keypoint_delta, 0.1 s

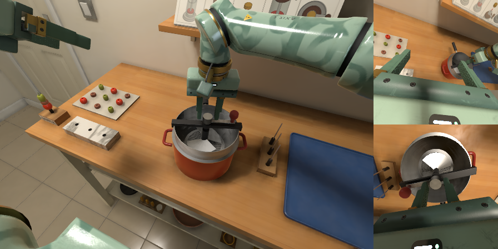R 56 321 340, -1 100 -1, -100 -1 7, 34. L -244 147 367, 51 60 62, 84 -21 -49, 110. Base. Camera 1392, 0 73 69, 100 0 0

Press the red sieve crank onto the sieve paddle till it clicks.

R500511501 L500500500 B500500500
